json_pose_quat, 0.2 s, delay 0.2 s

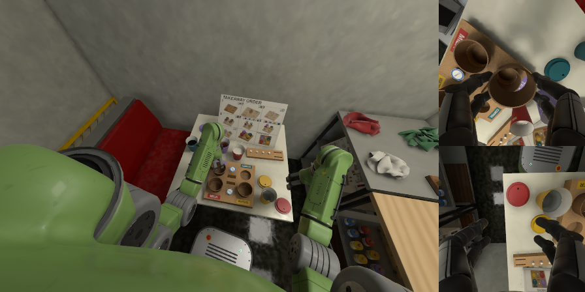R 454 -255 176, 0 0 -100, -16 99 0, 81, tips 19 -49 146, 18 49 146, -18 49 147, -18 -49 147. L 465 179 137, 0 1 -100, 71 71 1, 63, tips 19 40 147, 18 -40 146, -18 -40 146, -18 41 146. Base. Camera 101 24 848, 55 19 -82, 33 -95 0
{"right": {"position": [0.454, -0.255, 0.176], "rotation": [0.001, -0.078, 0.997, 0.000], "gripper": 0.081, "thumb": [0.019, -0.049, 0.146], "index": [0.018, 0.049, 0.146], "middle": [-0.018, 0.049, 0.147], "ring": [-0.018, -0.049, 0.147]}, "left": {"position": [0.465, 0.179, 0.137], "rotation": [0.001, 0.383, 0.924, 0.003], "gripper": 0.063, "thumb": [0.019, 0.040, 0.147], "index": [0.018, -0.040, 0.146], "middle": [-0.018, -0.040, 0.146], "ring": [-0.018, 0.041, 0.146]}, "base": [0.000, 0.000, 0.000]}

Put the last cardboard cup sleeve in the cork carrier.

{"right": {"gripper": 0.082}, "left": {"position": [0.483, 0.060, 0.135], "rotation": [-0.001, 0.305, 0.952, 0.001], "gripper": 0.049, "thumb": [0.019, 0.031, 0.145], "index": [0.018, -0.025, 0.145], "middle": [-0.018, -0.024, 0.145], "ring": [-0.018, 0.025, 0.145]}}
